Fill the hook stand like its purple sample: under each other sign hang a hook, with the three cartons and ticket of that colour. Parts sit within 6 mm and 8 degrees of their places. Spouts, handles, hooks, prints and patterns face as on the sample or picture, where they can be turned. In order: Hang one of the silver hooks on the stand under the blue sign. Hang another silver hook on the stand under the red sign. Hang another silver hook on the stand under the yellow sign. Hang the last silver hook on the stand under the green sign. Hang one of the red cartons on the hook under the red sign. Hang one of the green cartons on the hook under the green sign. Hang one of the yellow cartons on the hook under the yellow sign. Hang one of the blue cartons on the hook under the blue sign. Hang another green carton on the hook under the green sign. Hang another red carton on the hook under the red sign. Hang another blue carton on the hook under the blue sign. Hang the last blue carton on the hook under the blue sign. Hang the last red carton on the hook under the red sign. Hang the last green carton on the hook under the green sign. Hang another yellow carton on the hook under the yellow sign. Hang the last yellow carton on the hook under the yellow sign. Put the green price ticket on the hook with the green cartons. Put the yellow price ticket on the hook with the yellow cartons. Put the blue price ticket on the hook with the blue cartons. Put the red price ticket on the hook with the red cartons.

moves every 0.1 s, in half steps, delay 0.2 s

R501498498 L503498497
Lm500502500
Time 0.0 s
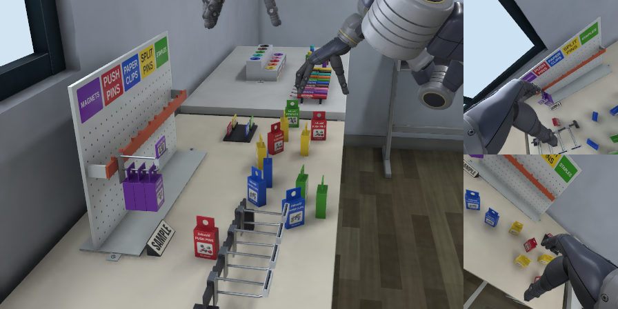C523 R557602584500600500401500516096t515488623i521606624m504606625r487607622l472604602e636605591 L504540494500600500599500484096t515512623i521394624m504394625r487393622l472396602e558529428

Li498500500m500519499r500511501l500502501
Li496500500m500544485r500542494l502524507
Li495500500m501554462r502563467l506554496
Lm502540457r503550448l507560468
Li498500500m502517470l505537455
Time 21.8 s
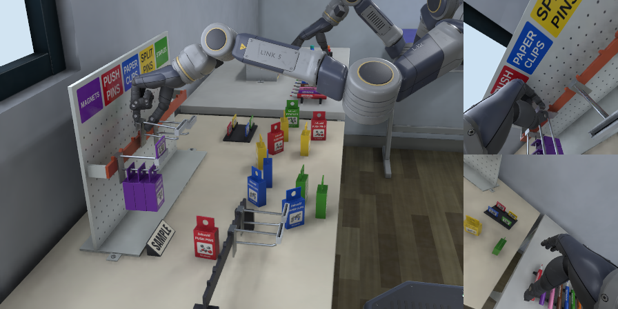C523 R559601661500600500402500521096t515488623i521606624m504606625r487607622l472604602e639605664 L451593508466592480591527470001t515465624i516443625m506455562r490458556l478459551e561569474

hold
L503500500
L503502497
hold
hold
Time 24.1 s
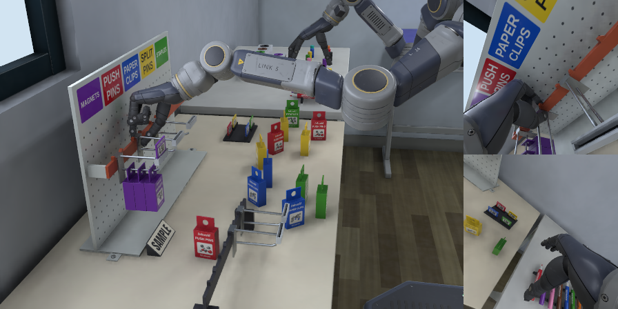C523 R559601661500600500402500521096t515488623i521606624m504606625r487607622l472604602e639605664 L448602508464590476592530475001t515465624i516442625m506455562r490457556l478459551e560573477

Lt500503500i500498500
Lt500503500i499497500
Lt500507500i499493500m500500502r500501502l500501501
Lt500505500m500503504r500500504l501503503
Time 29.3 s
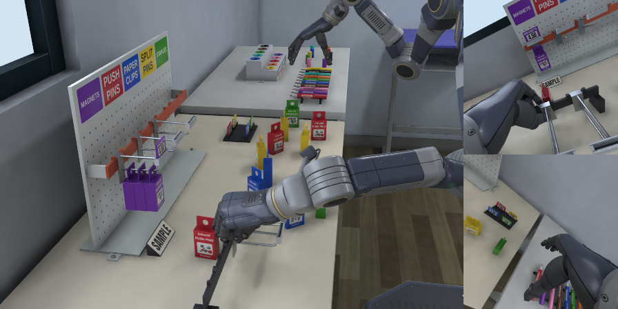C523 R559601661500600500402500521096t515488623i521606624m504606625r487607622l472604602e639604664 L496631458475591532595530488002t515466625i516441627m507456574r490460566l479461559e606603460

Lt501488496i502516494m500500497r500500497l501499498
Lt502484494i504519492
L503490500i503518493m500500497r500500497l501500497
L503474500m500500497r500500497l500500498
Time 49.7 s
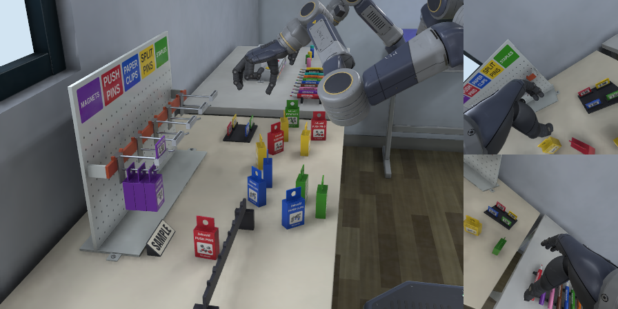C523 R559601661500600500402500521096t515488623i521606624m504606625r487607622l472604602e639604664 L517601588483598510598518491059t515490624i524416626m506415625r490460566l478461559e559588507

L585528512534502485500e549564479
L585528512534502485500i500499500m500499500e558564478
L584530509533502486500e568564476
L582532509533502486500e578564477
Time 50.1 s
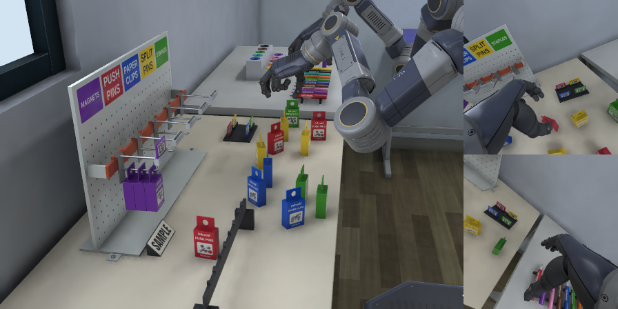C523 R559601661500600500402500521096t515488623i521606624m504606625r487607622l472604602e639605664 L535607592493593535599510493057t515490624i524417626m506417625r490460566l478461559e570602503

L577532511530502486500e585560478
L566530512525502490500e578548485
L551530514515500495500e563534494
L532524512507500498500
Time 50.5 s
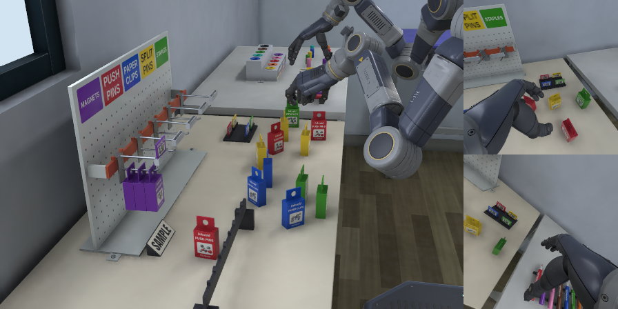C523 R559601661500600500402500521096t515488623i521606624m504606625r487607622l472604602e639605664 L553613596503583556600501493058t515490624i524417626m506416625r490460566l478461559e587615498

L515512505
hold
hold
hold
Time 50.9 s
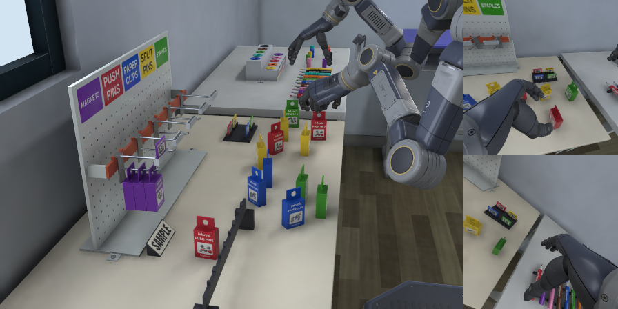C523 R559602661500600500402500521096t515488623i521606624m504606625r487607622l472604602e639605664 L558617598504580560600500493058t515490624i524417626m506416625r490460566l478461559e593618498

L502522513
L504546529
L504560538
L504562538t500496500i500504500m500504500e505504512
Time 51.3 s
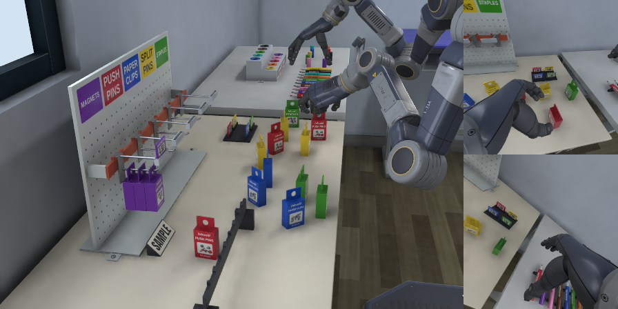C523 R559601661500600500402500521096t515488623i521606624m504606625r487607622l472604602e639605664 L558622601504580560600500493058t515490624i524417626m506416625r490460566l478461559e594618499

L504554532t500495500i500505500m500505500
L503540524t500495500i500505500m500505500
L501520511t500496500i500505500m500505500
L502506501t500496500i500505500m500505500
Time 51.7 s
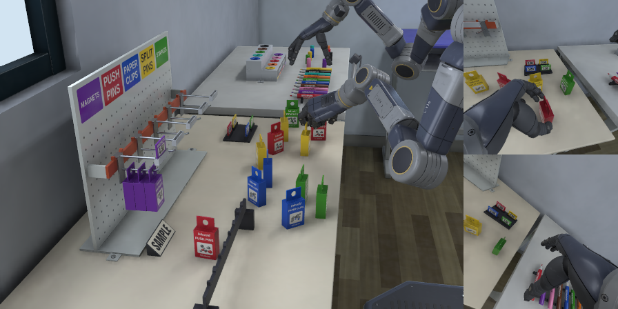C523 R559602661500600500402500521096t515488623i521606624m504606625r487607622l472604602e639605664 L559634609504580560600500493050t515486624i524421626m506421625r490460566l478461559e595619502

Lt500496500i500506500m500505500
Lt500496500i500506500m500505500
Lt500501500i500503500m500505500
Lt500498500m500501500
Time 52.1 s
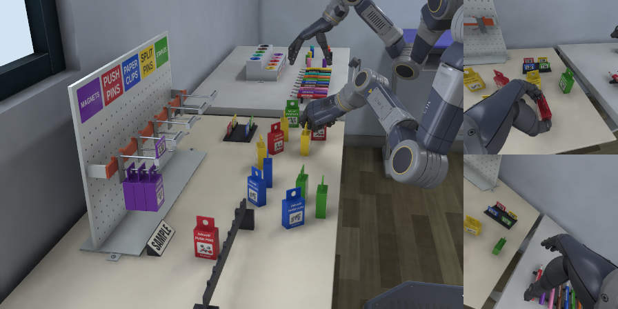C523 R559601661500600500402500521096t515488623i521606624m504606625r487607622l472604602e639605664 L559635609504580560600500493041t515483625i524427626m506427625r490460566l478461559e595619502

L501496498t500493499i499503499m500501499r500500499l500500499
L501482498t500490499m500501499r500500497l501500497
L500466497500498500500t501490499i500505499m500503499
L493448489500494500500t501492499i500505499m500504499r500500497l501499497
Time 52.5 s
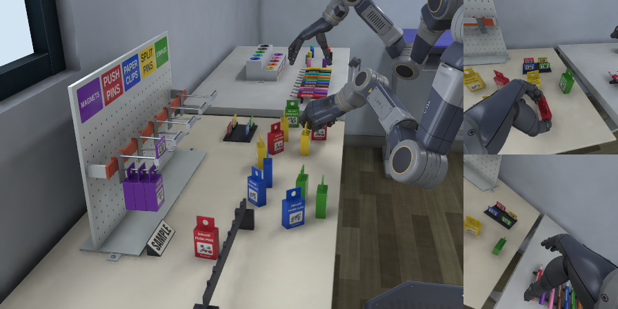C523 R559602661500600500402500521096t515488623i521606624m504606625r487607622l472604602e639605664 L559633609504580560600500493040t515482624i524428626m506427625r490460564l478461558e594619503

L484434481502488501500r500500497l501499497e465484510
L469426466502480501500e464482509
L455426451502474501500r500500497l500500498e468484507
L446434440503470500500e474488499
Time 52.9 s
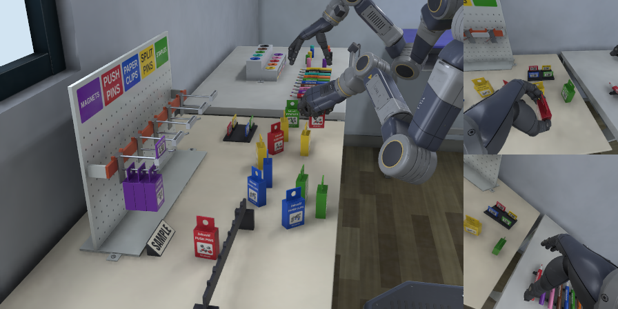C523 R559601661500600500402500521096t515488623i521606624m504606625r487607622l472604602e639604664 L555620605498580560600501502039t515482624i524428625m506428625r490460561l479460554e588616505

L441444431503468503500e480488493
L437454425503468503500r500499499l500499499
L437462423502470501500
L439468421502470501500
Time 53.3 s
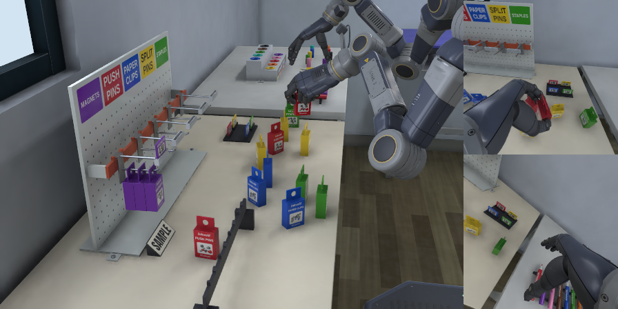C523 R559602661500600500402500521096t515488623i521606624m504606625r487607622l472604602e639605664 L541608591483578560597501525039t515482624i524428625m506428625r490460559l479460553e584614503

L438472418503468503500r500499499l500499499e497494479
L440478417503468503500e497494476
L442482414502470501500e501496477
L442488411502470501500e504498480
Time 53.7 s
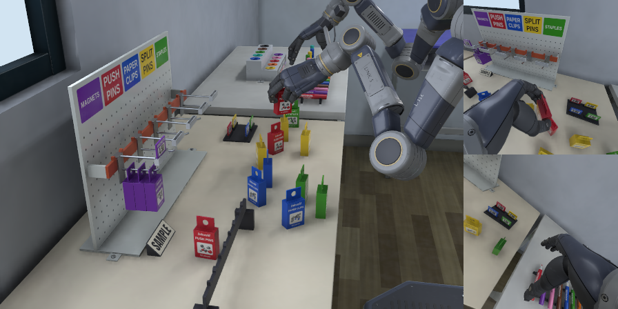C523 R559601661500600500402500521096t515488623i521606624m504606625r487607622l472604602e639605664 L527602574469577556588502547039t515482624i524428625m506428625r490458558l478459552e584613499

L442490411502468504500e505498478
L445494411502468504500e506498481
L446498409502468501500e506498481
L448502410502470501500e506500484
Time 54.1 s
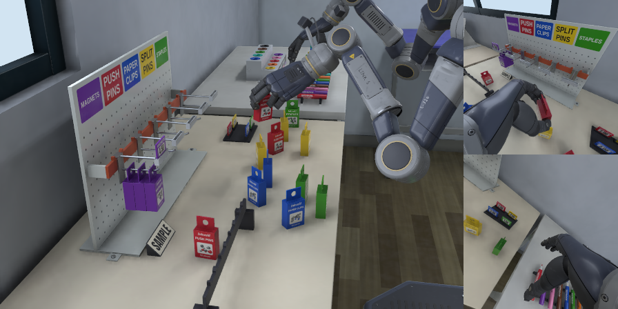C523 R559601661500600500402500521096t515488623i521606624m504606625r487607622l472604602e639605664 L514600554455576548575502566039t515482624i524428625m506428625r490458557l478459552e585613494

L449504409503468503500e506500484
L450510407503468503500e505500485
L452512409502470501500e503498487
L452516409502470501500e502496489
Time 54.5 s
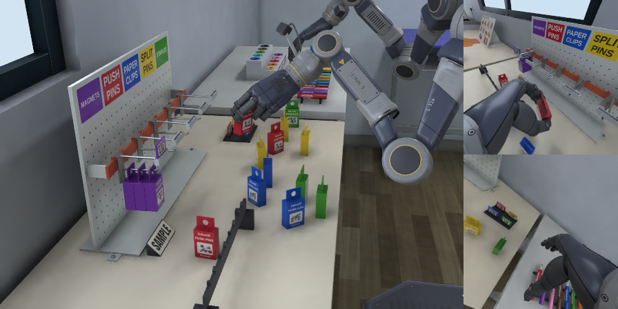C523 R559601661500600500402500521096t515488623i521606624m504606625r487607622l472604602e639605664 L502601534445574538558501582039t515482624i524428625m506428625r490458557l478459552e586613491

L452518409503468503500t502492499r500499500e499494489
L452522412502468504500e495494490
L449526415500470503500e488490492
L446528425502474501500e481486494
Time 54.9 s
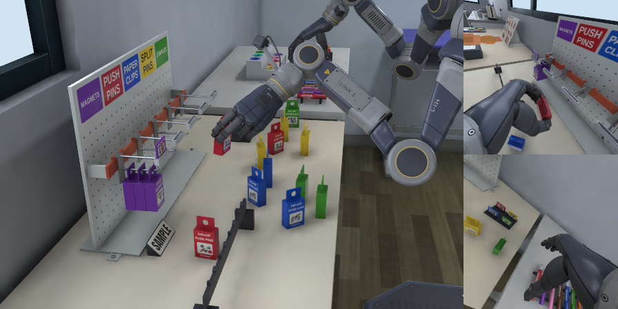C523 R559601661500600500402500521096t515488623i521606624m504606625r487607622l472604602e639605664 L490605514436573525537500593039t516482625i524428625m506428625r490458557l478459552e587612488

L443530438502478501500e476484498
L446526462502486501500e473482501
L453518484e475482502
L474508496e483488501
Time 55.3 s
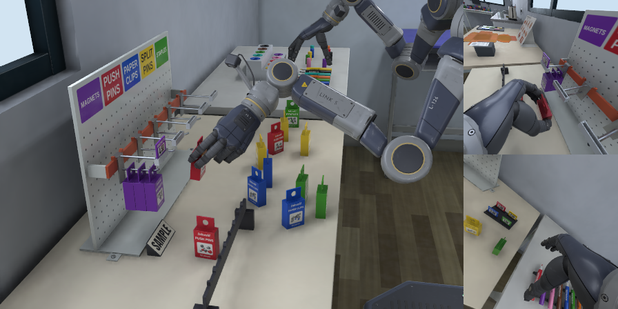C523 R559601661500600500402500521096t515488623i521606624m504606625r487607622l472604602e639605664 L478612500433572515522500598039t516482625i524428625m506428625r490457557l478459552e582608487

hold
L503498500
hold
L500498500
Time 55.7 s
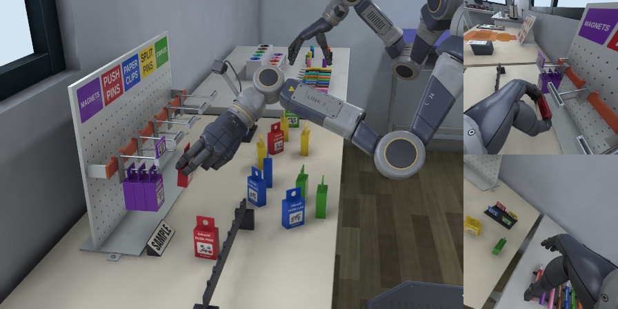C523 R559601661500600500402500521096t515488623i521606624m504606625r487607622l472604602e639605664 L474613500433572515522500598039t516482625i524428625m506428625r490457557l478459552e580607487

L485498503499500502500
L472498505
L473498504
L480500504
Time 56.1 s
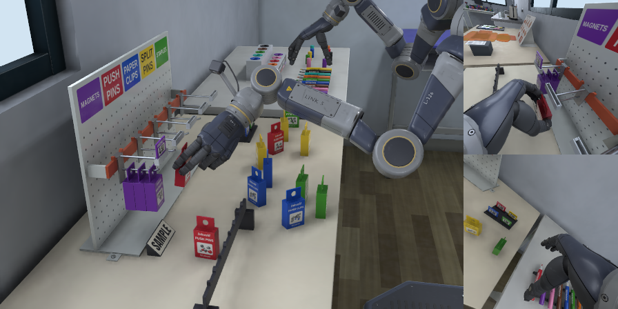C523 R559601661500600500402500521096t515488623i521606624m504606625r487607622l472604602e639605664 L471613500432572515522500598039t516482625i524428625m506428625r490457557l478459552e578605488

L485502503
L486502504
L489502504
L493502502t500494499i499503499m500502499
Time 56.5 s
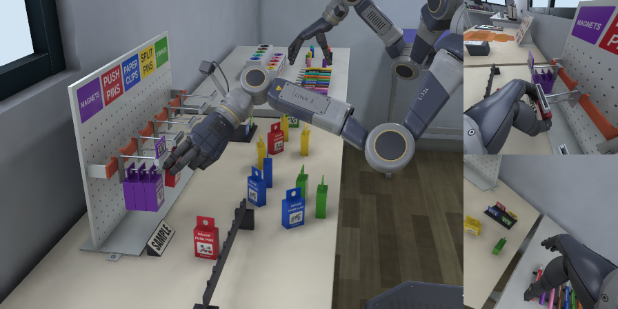C523 R559601661500600500402500521096t515488623i521606624m504606625r487607622l472604602e639605664 L466614501432572515522500598039t516482625i524428625m506428625r490457557l478459552e575603489

L498502499t500498500i500501500m500501500
L501502498t500501500i500499500m500499500
Lt500502500i500498500m500498500
Lt500503500i500497500m500496500
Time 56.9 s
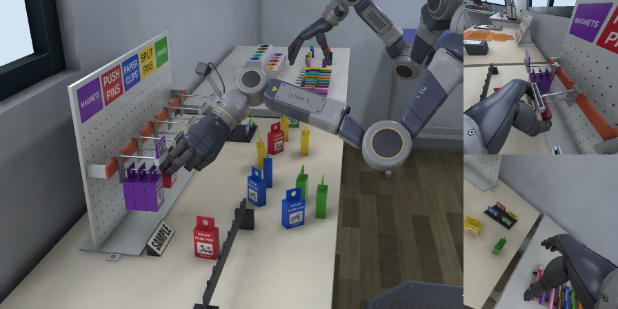C523 R559601661500600500402500521096t515488623i521606624m504606625r487607622l472604602e639605664 L465614501432572515522500598041t516483625i524427625m507427625r490457557l478459552e574603490

Lt500504500i500496500m500495500
Lt500507500i500491500m500491500r500502503l500500502
Lt500505500i500492500r500502504l500500503
Lr500502504l501502505
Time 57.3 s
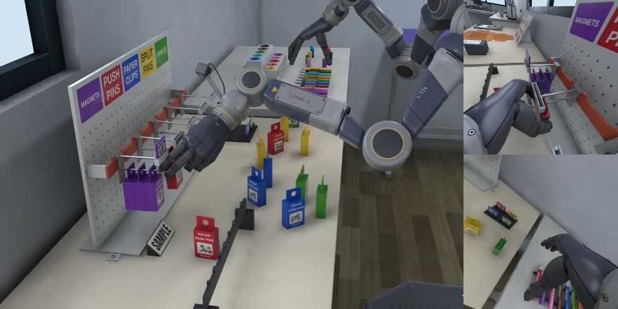C523 R559601661500600500402500521096t515488623i521606624m504606625r487607622l472604602e639605664 L465615501432572515522500598051t515488625i524422625m507421625r490458558l478459552e574603490

L503498500r500502503l501502504
Lr500501503l500501502
Ll500500502
L503498500t500499500r500500502
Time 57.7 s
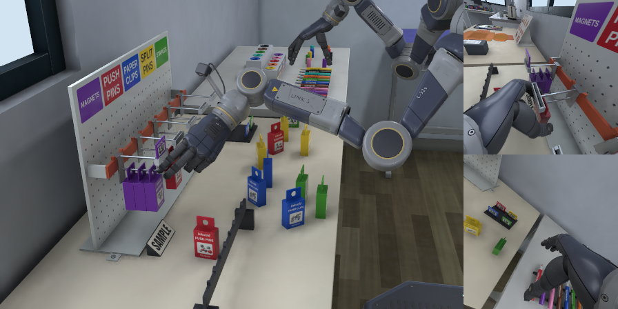C523 R559601661500600500402500521096t515488623i521606624m504606625r487607622l472604602e639605664 L465615501432572515522500598059t515491625i524417625m507416625r490461563l479461557e574603490

Lr500499502
Ll500500501
hold
L507498498
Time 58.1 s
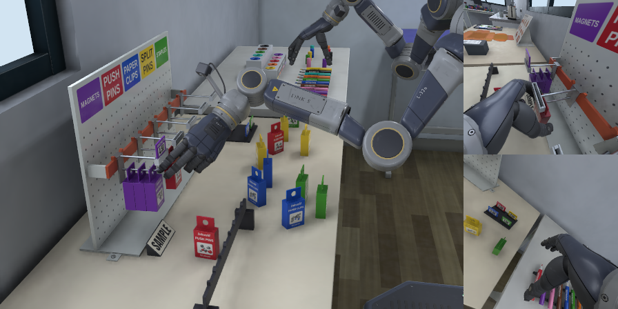C523 R559601661500600500402500521096t515488623i521606624m504606625r487607622l472604602e639605664 L465614502432572515522500598059t515490625i524417625m507416625r490460566l479460559e574603490

L524498494
L542498491
L549500489e532520488
L542500491
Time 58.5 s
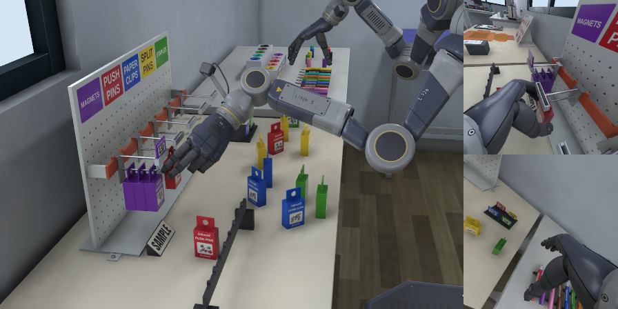C523 R559602661500600500402500521096t515488623i521606624m504606625r487607622l472604602e639605664 L470614501432572515522500598058t515490625i524417625m507416625r490460566l478460559e578606489

L524500494
hold
hold
hold
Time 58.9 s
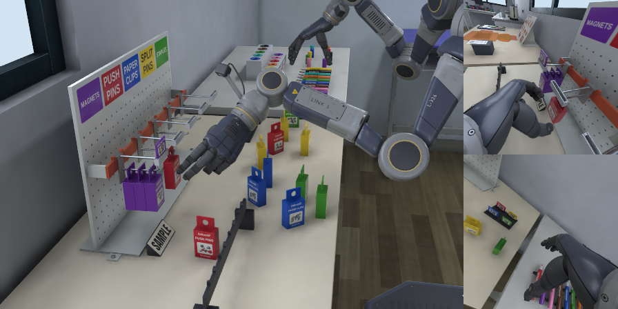C523 R559601661500600500402500521096t515488623i521606624m504606625r487607622l472604602e639604664 L475614499432572515522500598058t515490625i524417625m507416625r490460566l478460559e582608487

B498500500
B490500500
B477500500
B468500500
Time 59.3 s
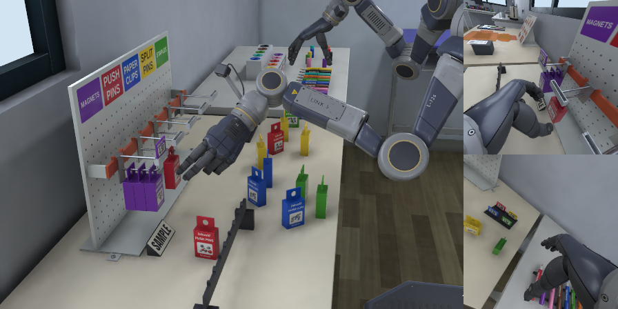C523 R560602661501600500402501521096t515488623i521606624m504606625r487607622l472604602e641604664 L476615499432572515522500598058t515490625i524417625m507416625r490460566l478460559e583608487

B470500500
B483500500
hold
hold
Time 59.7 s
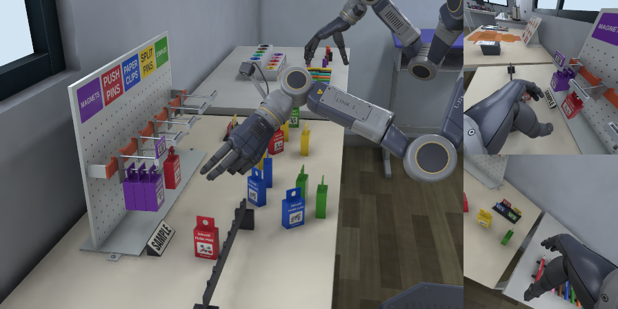C523 R574600658499600500402499521096t515488623i521606624m504606625r487607622l472604602e652605661 L490613496431571515522500598058t515490625i524417625m507416625r490460566l478460559e595608485

hold
hold
hold
hold
